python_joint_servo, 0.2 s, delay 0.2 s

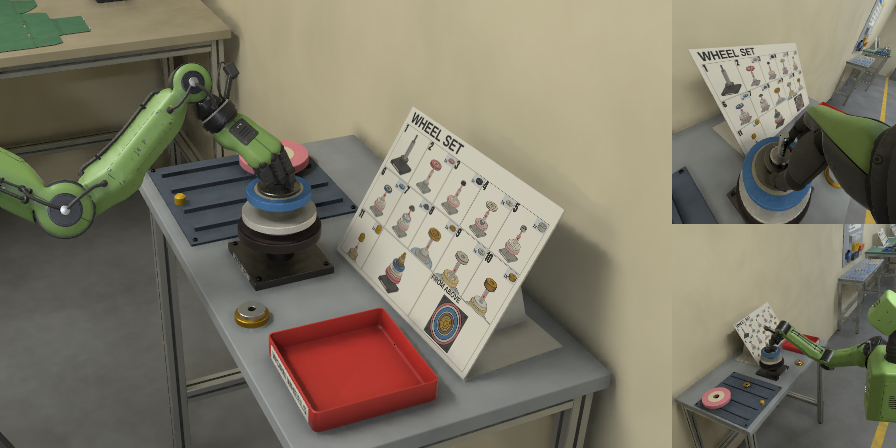R joints 42 36 86 -98 77, 612 -500 168, 42 3 -91, 6 -100 0, 28, tips 15 16 124, 15 75 126, 6 44 73, -10 41 65. Torso joints 628. Base. Camera -338 -1612 930, 61 62 -50, 72 -69 2
arm.servo_j([0.734, 0.636, 1.498, -1.711, 1.352])
arm.gripper.move(0.028)
arm.move_thumb(0.015, 0.016, 0.124)
arm.move_index(0.015, 0.075, 0.126)
arm.move_middle(0.006, 0.044, 0.073)
arm.move_ring(-0.010, 0.041, 0.065)
torso.move(0.628)
base.move(0.000, 0.000, 0.000)

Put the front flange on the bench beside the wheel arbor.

arm.servo_j([0.751, 0.635, 1.501, -1.728, 1.342])
arm.gripper.move(0.012)
arm.move_thumb(0.017, 0.041, 0.119)
arm.move_index(0.018, 0.050, 0.119)
arm.move_middle(0.006, 0.044, 0.068)
arm.move_ring(-0.010, 0.041, 0.061)
